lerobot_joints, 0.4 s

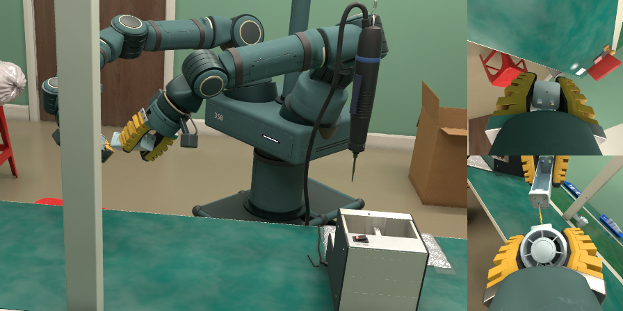R joints 12 81 48 54 9 45 46, 731 111 135, 12 95 -29, 80 8 60, 51. L joints 43 53 57 79 137 -45 87, 707 237 174, 42 -45 -79, 84 -13 53, 27. Torso joints 7. Camera 1327 1143 615, -64 -67 -38, -74 67 7
{"right_j1.pos": 12.1, "right_j2.pos": 80.7, "right_j3.pos": 47.7, "right_j4.pos": 53.7, "right_j5.pos": 9.0, "right_j6.pos": 44.8, "right_j7.pos": 46.4, "right_grip.pos": 58, "left_j1.pos": 42.7, "left_j2.pos": 53.3, "left_j3.pos": 56.9, "left_j4.pos": 78.9, "left_j5.pos": 136.8, "left_j6.pos": -45.1, "left_j7.pos": 86.5, "left_grip.pos": 30, "t1.pos": 6.7}

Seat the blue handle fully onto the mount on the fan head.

{"right_j1.pos": 12.1, "right_j2.pos": 80.7, "right_j3.pos": 47.7, "right_j4.pos": 53.7, "right_j5.pos": 9.1, "right_j6.pos": 44.8, "right_j7.pos": 46.4, "right_grip.pos": 47, "left_j1.pos": 41.3, "left_j2.pos": 48.2, "left_j3.pos": 51.5, "left_j4.pos": 86.7, "left_j5.pos": 133.0, "left_j6.pos": -34.8, "left_j7.pos": 98.4, "left_grip.pos": 6, "t1.pos": 6.7}
